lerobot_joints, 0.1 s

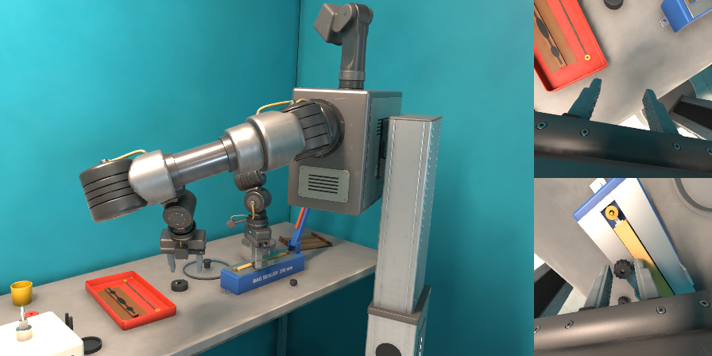R joints 82 14 -126 114 -57 -22 -43, 368 -139 86, 0 0 -100, 76 -66 0, 32. L joints 67 48 -93 127 -54 -27 -88, 414 178 169, 20 -39 -90, -89 -46 1, 59. Torso joints 839. Base. Camera -288 1141 656, 43 -88 -20, -89 -45 4
{"right_j1.pos": 81.9, "right_j2.pos": 14.2, "right_j3.pos": -126.1, "right_j4.pos": 114.3, "right_j5.pos": -57.1, "right_j6.pos": -22.0, "right_j7.pos": -42.9, "right_grip.pos": 29, "left_j1.pos": 67.3, "left_j2.pos": 48.4, "left_j3.pos": -92.7, "left_j4.pos": 126.6, "left_j5.pos": -54.1, "left_j6.pos": -27.2, "left_j7.pos": -88.1, "left_grip.pos": 54, "t1.pos": 839.0, "forward.pos": 0.0, "left.pos": 0.0, "turn_left.pos": 0.0}

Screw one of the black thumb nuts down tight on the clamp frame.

{"right_j1.pos": 82.0, "right_j2.pos": 14.0, "right_j3.pos": -126.1, "right_j4.pos": 114.3, "right_j5.pos": -57.3, "right_j6.pos": -21.8, "right_j7.pos": -74.7, "right_grip.pos": 29, "left_j1.pos": 67.3, "left_j2.pos": 48.4, "left_j3.pos": -92.6, "left_j4.pos": 126.6, "left_j5.pos": -54.1, "left_j6.pos": -27.2, "left_j7.pos": -88.1, "left_grip.pos": 54, "t1.pos": 838.6, "forward.pos": 0.0, "left.pos": 0.0, "turn_left.pos": 0.0}
